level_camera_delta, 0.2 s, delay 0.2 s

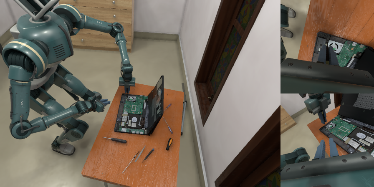R -168 938 841, 57 47 67, 76 0 -65, 14. L -45 997 1003, 0 100 1, 100 0 -3, 9. Base. Camera 1069, 4 71 70, 100 -5 0

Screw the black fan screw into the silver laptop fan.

R500500500 L500506501500504500491 B500500500
